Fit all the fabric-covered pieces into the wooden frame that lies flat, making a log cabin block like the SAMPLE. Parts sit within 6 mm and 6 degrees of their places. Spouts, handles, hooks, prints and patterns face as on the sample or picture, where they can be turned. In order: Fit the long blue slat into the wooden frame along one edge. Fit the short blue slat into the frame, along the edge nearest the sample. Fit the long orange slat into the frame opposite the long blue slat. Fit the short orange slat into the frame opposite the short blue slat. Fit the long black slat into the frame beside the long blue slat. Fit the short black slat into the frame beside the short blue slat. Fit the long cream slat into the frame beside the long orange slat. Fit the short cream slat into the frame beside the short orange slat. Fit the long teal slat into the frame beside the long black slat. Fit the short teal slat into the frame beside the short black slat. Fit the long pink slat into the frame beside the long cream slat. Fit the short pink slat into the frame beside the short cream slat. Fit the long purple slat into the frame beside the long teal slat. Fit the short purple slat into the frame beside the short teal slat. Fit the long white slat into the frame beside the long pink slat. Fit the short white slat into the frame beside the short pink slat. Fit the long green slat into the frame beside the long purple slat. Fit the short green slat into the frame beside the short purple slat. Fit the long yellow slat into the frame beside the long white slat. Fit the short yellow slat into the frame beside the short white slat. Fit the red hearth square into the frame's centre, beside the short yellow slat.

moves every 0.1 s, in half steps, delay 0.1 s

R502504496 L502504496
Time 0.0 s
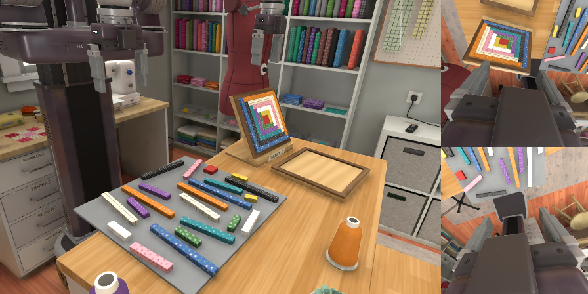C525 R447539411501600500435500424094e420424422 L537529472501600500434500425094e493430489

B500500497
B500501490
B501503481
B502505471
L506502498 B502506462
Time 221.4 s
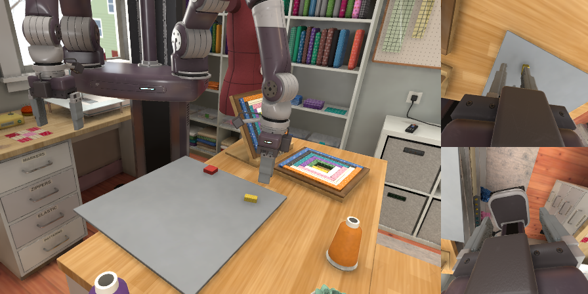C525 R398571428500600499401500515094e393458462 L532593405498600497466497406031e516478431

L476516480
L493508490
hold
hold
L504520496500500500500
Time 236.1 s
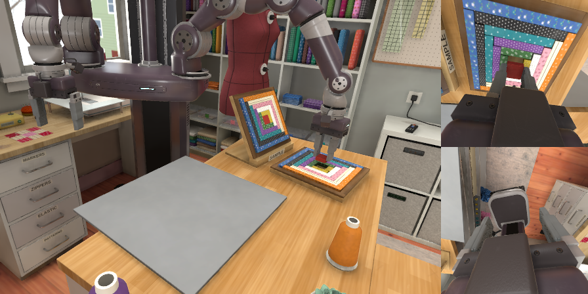C525 R398571428500600499401501515094e393458463 L586594445501600500573499432031e544486459

L504506496
L504514496502502500500
L504524496
L504530498
L504530498
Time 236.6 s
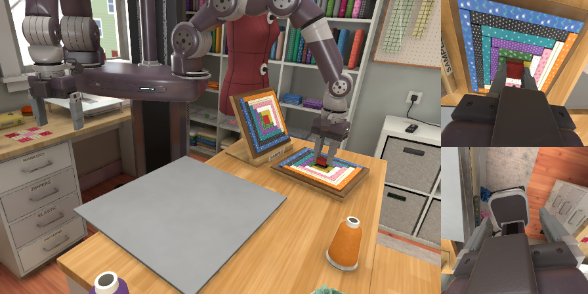C525 R398571428500600499401501515094e393458463 L586597444501600501572500431031e545488458

L504522498
hold
L502508498
L502506498500500500510
L502506498500500500504
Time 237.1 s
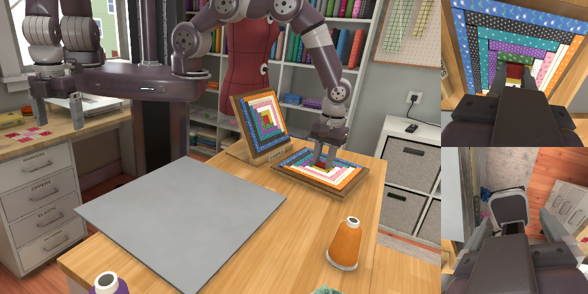C525 R398571428500600499401501515094e393458463 L586600445501600501572500431032e546491458

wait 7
L504504498
hold
L504506498
hold
L504504498
L504502498
L502490498
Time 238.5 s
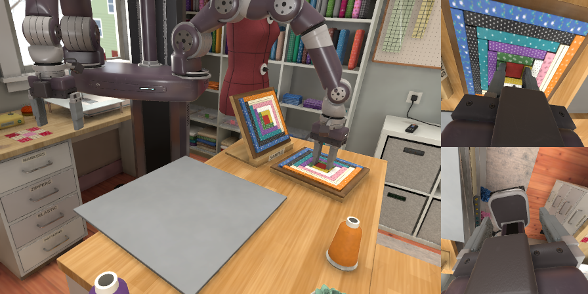C525 R398571428500600499401501515094e393458463 L586600445501600500572499431035e546492458

L500474498500500500540
L496452500500500500540
L488434503500500500540
L471426510500500502520
L457424517
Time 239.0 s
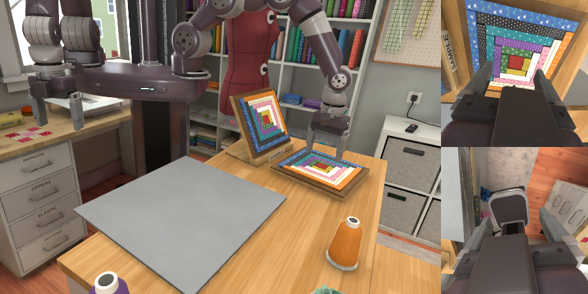C525 R398571428500600499401500515094e393458463 L585590445502600500572499431084e542483459

L447426522
L441434522
L443448522
L451462518502500502500
L471482510
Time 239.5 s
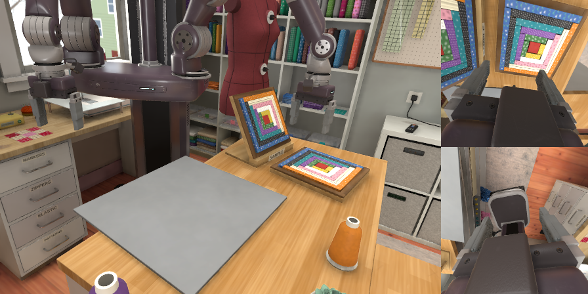C525 R398571428500600499401500515094e393458463 L571571451502600500572499431094e528464465

hold
hold
hold
hold
hold
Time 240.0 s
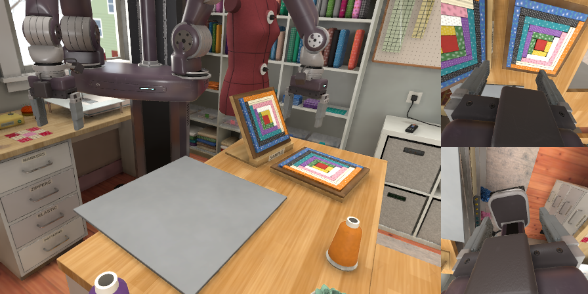C525 R398571428500600499401500515094e393458463 L567568453501600501572500431094e525461466

hold
hold
hold
hold
hold
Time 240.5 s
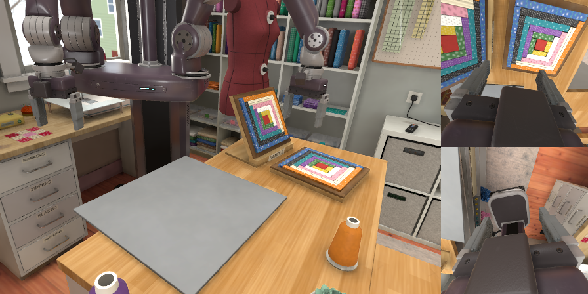C525 R398571428500600499401500515094e393458463 L567568453501600501573500431094e525461466

hold
hold
hold
hold
hold
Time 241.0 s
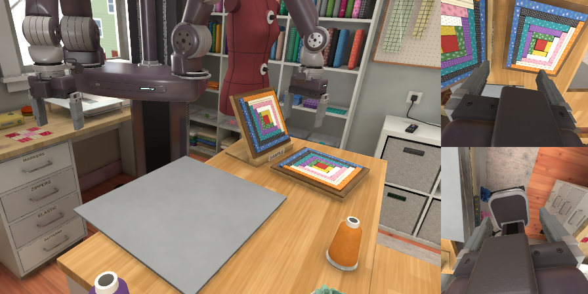C525 R398571428500600499401500515094e393458463 L567568453501600501573500431094e525461466

done
